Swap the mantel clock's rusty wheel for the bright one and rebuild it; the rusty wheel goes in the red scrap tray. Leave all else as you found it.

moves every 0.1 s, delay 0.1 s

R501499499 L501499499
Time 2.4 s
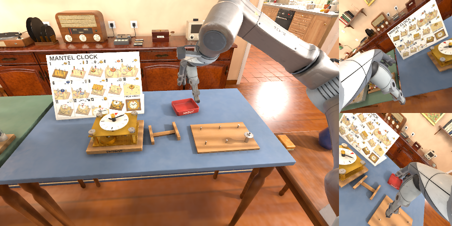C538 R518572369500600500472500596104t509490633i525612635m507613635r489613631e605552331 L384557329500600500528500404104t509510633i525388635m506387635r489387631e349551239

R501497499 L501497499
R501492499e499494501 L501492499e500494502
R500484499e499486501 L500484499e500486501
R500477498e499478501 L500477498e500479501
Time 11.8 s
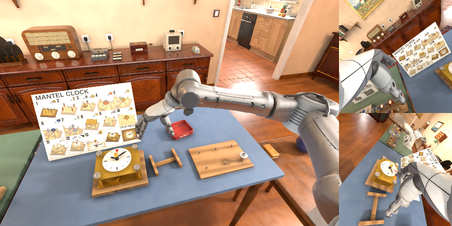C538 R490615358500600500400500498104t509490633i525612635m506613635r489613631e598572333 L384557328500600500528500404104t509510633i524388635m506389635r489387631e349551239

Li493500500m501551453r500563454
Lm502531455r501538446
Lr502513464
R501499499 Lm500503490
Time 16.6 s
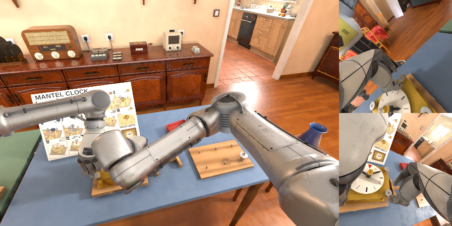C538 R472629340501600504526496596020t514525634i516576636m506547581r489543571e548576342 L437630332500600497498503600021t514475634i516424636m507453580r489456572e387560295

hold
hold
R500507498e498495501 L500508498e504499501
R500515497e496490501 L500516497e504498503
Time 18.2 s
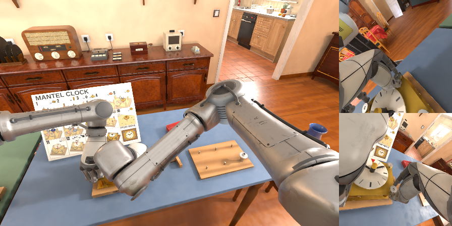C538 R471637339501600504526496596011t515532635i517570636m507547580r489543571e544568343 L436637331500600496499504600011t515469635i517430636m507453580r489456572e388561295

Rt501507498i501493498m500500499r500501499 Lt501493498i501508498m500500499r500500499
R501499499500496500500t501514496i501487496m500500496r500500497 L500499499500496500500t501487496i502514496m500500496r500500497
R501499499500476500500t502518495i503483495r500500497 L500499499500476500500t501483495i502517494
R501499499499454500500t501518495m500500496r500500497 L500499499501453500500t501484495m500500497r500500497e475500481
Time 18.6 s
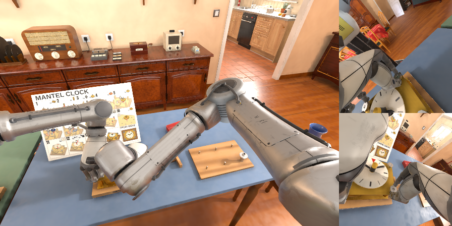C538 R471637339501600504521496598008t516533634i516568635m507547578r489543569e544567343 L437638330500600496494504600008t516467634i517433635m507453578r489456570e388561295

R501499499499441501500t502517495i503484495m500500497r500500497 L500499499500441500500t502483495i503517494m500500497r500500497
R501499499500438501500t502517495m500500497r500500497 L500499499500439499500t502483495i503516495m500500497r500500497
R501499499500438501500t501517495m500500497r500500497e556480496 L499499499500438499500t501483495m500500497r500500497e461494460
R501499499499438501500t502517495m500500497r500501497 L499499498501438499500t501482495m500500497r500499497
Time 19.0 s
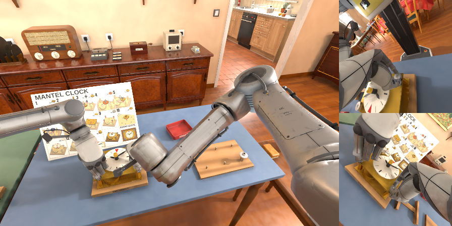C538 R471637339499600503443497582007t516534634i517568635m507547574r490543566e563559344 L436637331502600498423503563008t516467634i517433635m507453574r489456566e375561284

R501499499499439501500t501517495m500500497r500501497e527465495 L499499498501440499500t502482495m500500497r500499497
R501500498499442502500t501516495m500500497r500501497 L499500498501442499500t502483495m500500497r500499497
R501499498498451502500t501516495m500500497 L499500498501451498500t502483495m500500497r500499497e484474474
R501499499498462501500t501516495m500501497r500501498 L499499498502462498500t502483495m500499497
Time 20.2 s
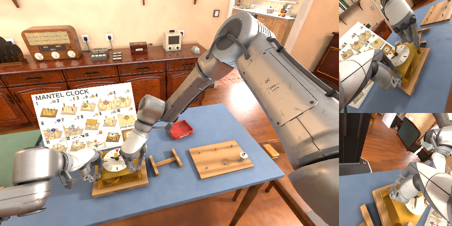C538 R471637339496600497450496413008t516533634i517567635m507548568r488547560e544528341 L436637331501600502475503403008t516466634i517432636m507452568r489454560e356571254

R501500500500440498500t501518494 L503500499501438501500t502484495i502517494
R501500499500440499500t501518494 L503500499500438501500t502483495e547543547
R500499498500445499500t501517495i503484495 L503500499500444502500t502483495e544524547
R500499499500466499500t501517495 L503499499500466503500t502483495
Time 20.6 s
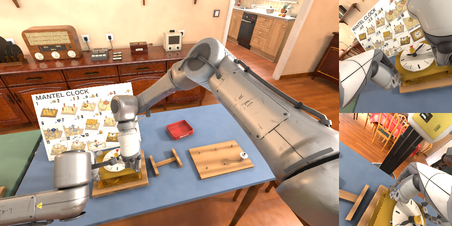C538 R472637339500600496533496406008t516533634i517567635m507548568r488547560e528540340 L436637331501600503558502419008t516467634i517433635m507452568r489454560e369590267

R501499499501487499500t501517495 L503499499500487503500t502483495
R501499498501498499500t501517495 Lt502483495e503498505
Rt501517495 Lt502483495
R501500499500500500500t501518495 Lt502483495
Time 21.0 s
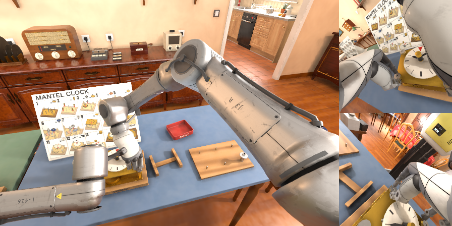C538 R472637339502600497552496414008t516533634i517567635m507548568r488547560e520541338 L436637331498600503573504432008t516467634i517433635m507452568r489454560e376592275

Rt501518495 Lt502483495
Rt501517495 Lt502483495
Rt501512497i501489497 L502500499500499500500t501488497i502512497
R501499499500498500500t500504499i500497499 L502500499500498500500t500497499i500504499e501497503
R502499499500503500500t500499500i500501500 L502499500500503500500t500501500i500499500e495486503
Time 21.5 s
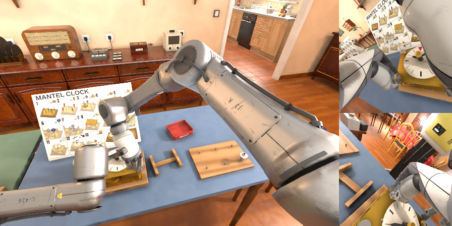C538 R471637339502600497552496415008t516533634i517567635m507548568r488547560e520541338 L436637330498600503574504433008t516466634i517432636m507452568r489454560e376592275

R502496499500525500500 L501496500500525500500e477468490
R502493499500548500500t500499500i500501500 L501494499500548500500t500501500e462465469
R502493499500559501500 L500492498500559500500t500501500i500500499
R502494499500562501500t500498500i500503500 L500493498500562499500t500503500i500497500
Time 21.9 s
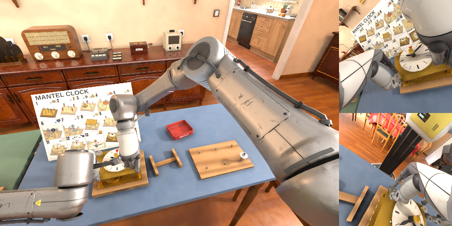C538 R471636339501600496511496401012t515531635i517569636m507548568r488547560e527540340 L437636330498600503538503408012t515469634i517430636m507452568r489454560e369582271

R502496499500563501500t499495500i500506500m500500502r500498504 L500495499500563499500t499506500i500494500m500500502r500501504
R502497500500561501500m500500505r500499505 L500498499500561498500t499505500m500500505r500503507e480455474
R502498500500556502500m500500506r500499506 L499498499501555498500m500500507r500502508
R502498500500550502500m500500506r501499506e529498499 L499497500501549498500m500500506r500501506e502441509
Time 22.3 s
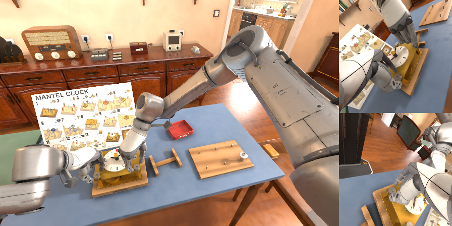C538 R471635339499600498431498427019t515527635i517575636m507548571r489545564e551535343 L437636330500600502453502412020t515474634i517425635m507452571r489456565e356566257

R502499500500542502500i499500500m500500506r501499505 L500497500500541498500m500500506r500500504
R502499500500532502500m500500503r500499504 L499496502500531498500m500500502
R502498499501524501500m500500502r500499502 L499497502500523499500m500500502r500500502e523452529
R501498499501521501500m500500502 L499498501500520500500m500500502e517476522
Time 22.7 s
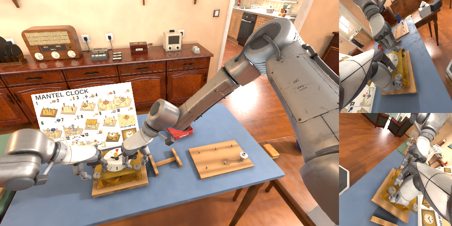C538 R471635339497600498404497473019t514526634i516576636m507548577r489544570e563531342 L436635330503600502415504448020t514474634i517424635m507452577r489456570e359542263

R500499498501521501500 L500498499500520501500m500501503
R500500499500521500500 L502498498500521500500m500500502
R500499499500527500500m500499501 L502499499499528500500m500501501
R500499499501541500500m500499501 L501499499499542501500
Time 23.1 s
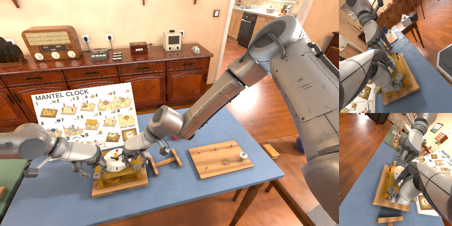C538 R471635339497600499400497504019t514526635i516576636m507548579r489543571e565530342 L436635331503600502403504475020t514474634i517424635m507453580r489456571e362539267

R501499499501554500500e481499501 L502499499499554500500e520534533
R501499499501560500500 L502498499499560500500
R501500498501561499500e453504502 L503499500499562500500e539520546
R501502498501561499500e441506499 L502501500499562501500
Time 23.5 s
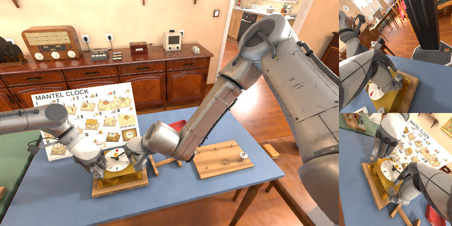C538 R471635339497600501431497572019t514526635i516575636m507547580r489543571e559530342 L436635330504600500413503549020t514474634i517424635m507453580r489456571e368552277

R500503498502561498500 L502503500499562502500e546510543
R499505498502561498500 L501505499500562502500
R499505496501553498500e450517493 L501505499500553502500e538500528
R500504496501530498500e472509495 L501503499499530502500e525496517
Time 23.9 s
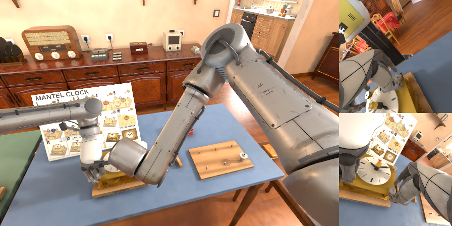C538 R471637339499600502510498599019t514526635i516575636m507547580r489543571e537534341 L436637330503600497482503598020t514474634i517424635m507453580r489456571e384557292

hold
R500499499 L501499500500502502500
hold
R500499499500500500500
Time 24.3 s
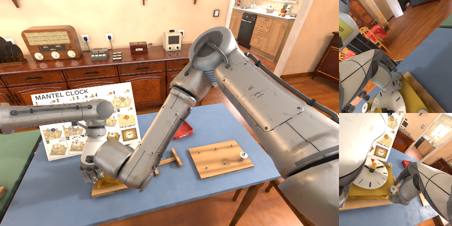C538 R471637339501600503526497596019t514526635i516575636m507547580r489543571e530535340 L436637331500600497499503600019t514474634i517424635m507453580r489456571e390555297

Rt501504500i500497500 Lt500497500i499503500
Rt501506500i500494500 Lt501495500i500505500
Rt501506500 Li500505500
Rt501505500i500494500 Lt501495500i500505500
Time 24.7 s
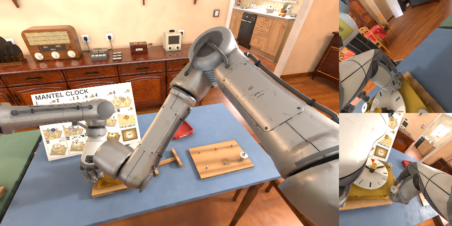C538 R471637339501600503526497596013t515530634i516572636m507547580r489543571e530535340 L436637331500600497499503600014t515471634i516427636m507453580r489456571e390554297

Rt500502499i500497499 Lt501496500i500505500
Rt500507498i501493498m500500499r500500499 Lt501496500
Rt501513496i502487496m500500497r500500497 Lt500497499i500505499
Rt502517495i503484495m500500496 Lt501490497i502511496m500500497r500500497
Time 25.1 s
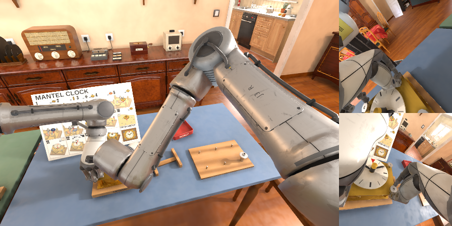C538 R471637339501600503526497596009t516533634i516568635m507547579r489543570e530535340 L436637331500600497499503600009t516468634i516431636m507453580r489456571e390554297

R501499500500491500500t501516495r500500497 L500499498500491500500t501484495i503517494
R500499500500469500500t501517495m500500497r500500497 L500499498500468500500t501485495m500500496r500500497
R500499500500449501500t501516495i502485495m500500497r500500497e541492507 L500499499500449500500t501483495m500500497r500500497e472501479
R501499499500440501500t502517495m500500497r500500497 L500499499500440499500t501483495m500500497r500500497
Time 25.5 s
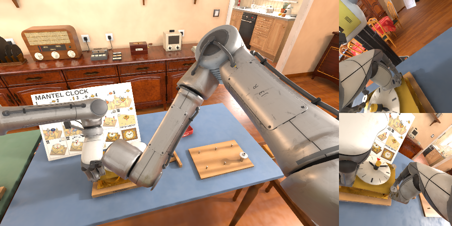C538 R471637339501600503499497600008t516533634i517567635m507547575r489544566e534535341 L436637330500600497471503596008t516467634i517433635m507453576r489456568e387555295

R501499499500438501500t502517495m500500497r500501497e558493505 L500499499501438499500t502483495m500500497r500500497e461494465
R501499499500438501500t501517495m500500497r500501497 L499499498501438499500t502483495m500500497r500499497
R501499499499438501500t501517495m500500497r500501497e549498500 L499499498501439499500t502483495m500500497r500499497e466484459
R501499499499438501500t501517495m500500497r500501498 L499500498501438499500t502483495m500500497r500499497
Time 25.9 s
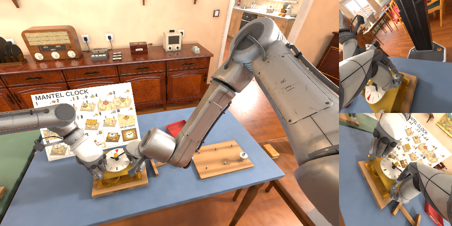C538 R471637339498600503422497563008t516533634i517567635m507547571r489544562e554531342 L436638331502600499408502539008t516467634i517433635m507453573r489455564e371552281

R502499499499446501500t501517495m500501497 L499499498501445498500t502483495m500500497r500499497e484469474
R502499499499463501500t501517495r500502499 L500499498501463498500t502484495m500499497
R502499499498478501500t501516495m500501499 L501499498501478498500t502484495r500499498
R501499499498485501500t501515495 L501499498501485499500t501484495i502516495r500499499
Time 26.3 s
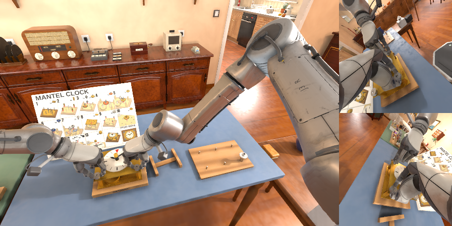C538 R471637339497600501400497502008t516534634i516568635m507548568r489546561e564532342 L436638331502600500403502474008t516466634i517433635m507452569r489454561e364540270

R501499499499486500500t501515495 L501500498501486500500t502484495m500499499
R501499499500486500500t501516495 L501500498500487500500t501484495e507482504
R501499499500486500500t501515495i503484495 L502499497500487500500t501484495e492509491
R501499499500487500500t501515496 L502499497501486500500t501485495
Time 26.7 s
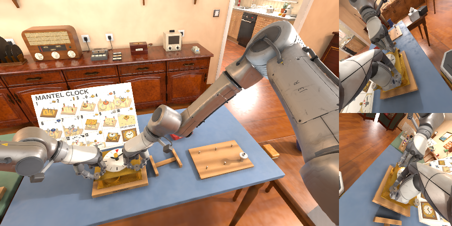C538 R471637339497600500402497481007t516535634i516568635m507548568r489547560e564533342 L436637331503600501410503456008t516466634i517433635m507451568r489453560e367531271

R500499498500486500500t501514496 L501499498501485499500t502484495
R500499498500479500500t501514496 L502500497501479499500t502484495
R501499499499468500500t501515495 L502500498500468500500t502484495
R501499499499461500500t501516495 L502500498501460500500t502484495
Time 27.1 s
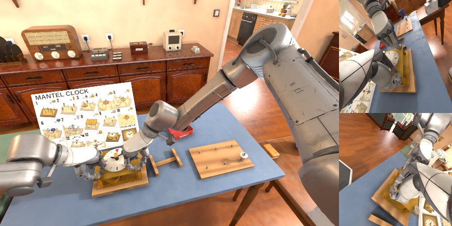C538 R471637339497600499410496456008t516534634i517568635m507548568r489547560e562534343 L436637330502600502425503434008t516466634i517433635m507451568r489453560e358546261

R501500499500453500500t501516495 L502500498501452500500t502484495e497556489
R501500498500445499500t501515495 L502500498501444500500t502484495
R501500499500441499500t501515495 L502500499501440500500t502485496e520547524
R501500499500440499500t501516495 L502500499501439501500t502484496
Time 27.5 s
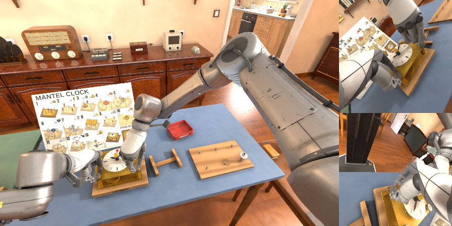C538 R471637339498600497462496408008t516534634i517568635m507548568r489547560e549539344 L436638330501600503488503401008t516466634i517432635m507451568r489453560e357569257

R501499499500439499500t501516495 L503500499500439501500t501484495e541541546
R502499499501439498500t501516495 L503500499500439502500t501484495e546536548
R501499499501456498500t502516495 L503500499500456502500t501484495e537520537
R501499499501480498500t502516495 L503499499499480503500t501484495
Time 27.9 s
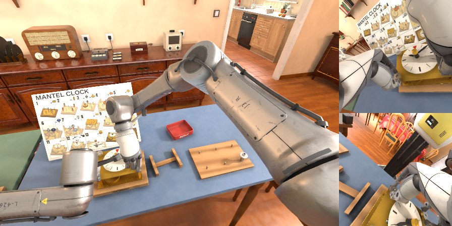C538 R471637339500600496544496410008t516534634i517568635m507548568r489547560e526542340 L437637331500600504566503425008t516467634i517433635m507451568r489453560e371585272

Rt502516495 Lt501484495
R502500499t502515495 Lt501484495
Rt502514496i502485495 L502500499499500501500t501486496i502515496
R502499499500499500500t501506498i501493498 L502500499499499500500t501493498i501507498
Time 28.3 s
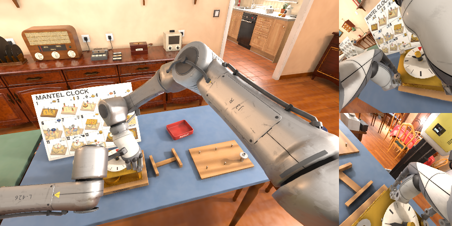C538 R471637339502600497552496415008t516534634i517568635m507548568r489547560e521542338 L437637331498600503573504431008t516466634i517433635m507451568r489453560e375587277

Rt500501500i500501500 L502500499499498500500t500501500i501500500e501494504
R502497499500516501500t500499500 L501498499499515501500i500499500e487475497
R502495500501540501500i500501500 L501495499499540501500t500501500e469462479
R502493500500556500500i500501500 L501492498500556500500t500501500e459457462
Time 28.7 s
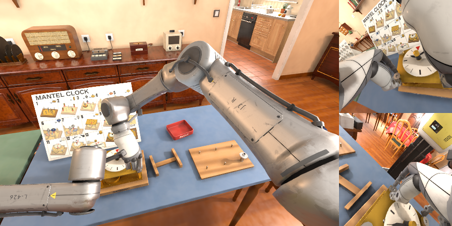C538 R471637339501600497539496408011t515532634i517569635m507548568r489547560e522542338 L437637331498600503562504422011t515468634i517431636m507451568r489453560e374583277

R502493499500561500500t500499500i500501500 L500492497500561500500t500501500i500498500
R502495499500563501500t499495500i500505500m500499502r500499502 L499495497500563500500t499505500i500495500m500500502r500501502
R502497499500563502500m500499506r500498505 L499498498500562499500r500502505e477459466
R502498500499557502500t499496500m499499506r500497507 L499498499500556498500i500496500m500502508r500501506
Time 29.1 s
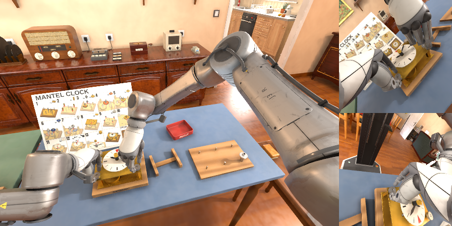C538 R471635339500600498456498410015t515529634i517573635m507548569r489546561e544538343 L437635330499600503481503402016t515471634i516427636m507451569r489454561e359567262

R502498500499550502500m499500507r500498507 L499498500500549498500m499502508r500501506
R501498500500544502500t500499500i499500500m500500506r500499506 L500498500499544498500m499501508r500501506
R501499499500534501500m500500502 L500497501500533499500m500500502
R502499499500522501500m500500502 L500496502500521499500m500500502r500501503
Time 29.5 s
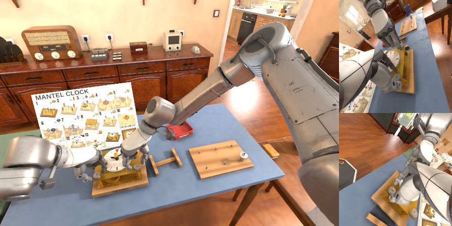C538 R471635339498600498409497459018t515527634i517576636m507547577r489543570e561534343 L437635330502600502423503436019t515474634i517424636m507453577r489456569e357547260

R501499499501515501500m500500502r500500501 L501499499499514499500m500500502
R501499499501513501500 L502499498499513499500
R501499499500512501500m500500502 L499498503501511501500m500499502e550444540
R502499500500512501500 L498496505502510502500e538465528
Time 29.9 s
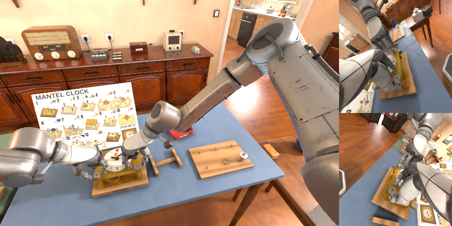C538 R471635339497600499402497480018t515526634i516575636m507547579r489543571e565532342 L437635330505600502411505455019t515474634i517424636m507454579r489457571e369526272

R501499499501512500500 L501500497500512501500e525486520
R499499498501512500500 L501500495499513500500e516497515
R499499498500512500500 L500500497499512500500e509503511
R501499499500513500500 L500500498499513500500e507506510
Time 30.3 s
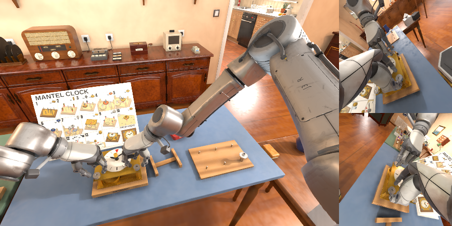C538 R471635339496600500400496498018t515526634i516575636m507547580r489543571e565530342 L436635330504600502405504470019t515474634i517424636m507453580r489457571e379517279

R501499499500526500500 L501500500500526500500e513509517
R500499499500543500500 L502500499500543500500e518516525
R500499499501554500500 L501500498499554501500e519527529
R500499499501559499500 L500500499499559501500e516537528
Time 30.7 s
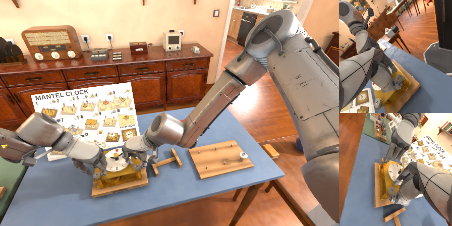C538 R471635339496600500410497543018t515526634i516575636m507547580r489543571e562528341 L437635330504600501401504515019t515474634i517424636m507453580r489457571e383520284

R500501498501561499500 L499502499499561501500e516546528
R499502498501562499500 L499503500499561501500e521544528
R499504498502561498500e449527500 L500505500499560501500
R500506498501561498500 L503505500499561501500
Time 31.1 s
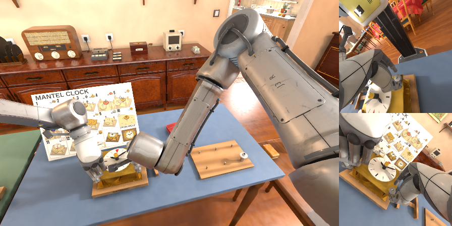C538 R471635340497600502474497597018t515526634i516575636m507547580r489543571e544527341 L436636330502600499447502585019t515474634i517424636m507453580r489457571e389535294

R502506496501546498500 L505504500499547501500
R501502496501523498500 L505501501499523501500
hold
hold
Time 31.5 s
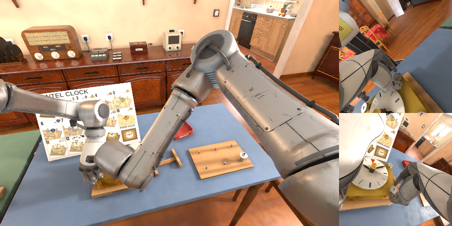C538 R471637339501600503527497596018t515526634i516575636m507547580r489543571e531537340 L436637330500600497498503600019t515474634i517424636m507453580r489457571e401537302

hold
hold
hold
L502499499
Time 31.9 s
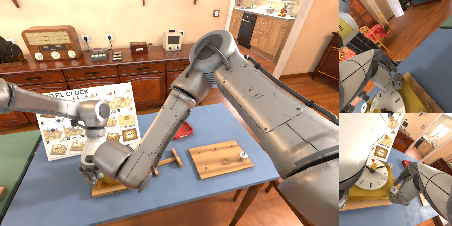C538 R471637339501600503526497596018t515526634i516575636m507547580r489543571e530537340 L436637330500600497497503600019t515474634i517424636m507453580r489457571e402537302

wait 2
Ri500499500 Li500501500
Rt500503500i500496500 Lt501496500i500505500
Rt501504500i500494500 Lt501495500i500506500
Rt501504500i500494500 Li500506500
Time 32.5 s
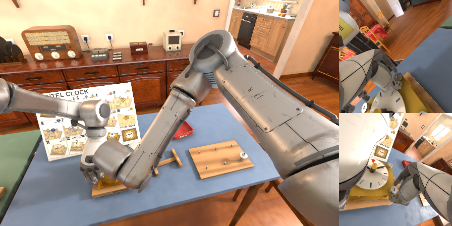C538 R471637339501600503526497596016t515528634i516573636m507547580r489543571e530537340 L436637330500600497497503600016t515472634i517427636m507453580r489457571e402537302

Rt500504500i500494500 Lt501496500i500506500
Rt500503500 Lt500498499i500503499
Rt500503500 Lt501493498i501507497m500500498r500500499
Rt500503499i501495498 L501499498t501487496i502512495m500500496r500500497
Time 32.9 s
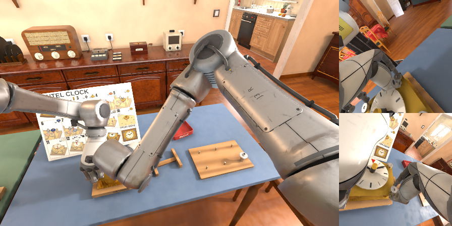C538 R471637339501600503526497596010t515531634i516568636m507547580r489543571e530537340 L436637330500600497497503600011t515470634i517433635m507453580r489457571e402537302

R501499500500496501500t501509497i502488496m500500497r500500497 L501499498500496500500t501484495i502514495
R501499500500476501500t501515495i503483494e518495503 L501499499500476500500t501484496m500500497r500500497
R501499500500454500500t501516495m500500496r500500497 L501499499500454500500t501484496m500500497r500500497
R500499499501442500500t501517495m500500497r500500497e551491508 L500499498500442499500t501485496m500500497r500500497
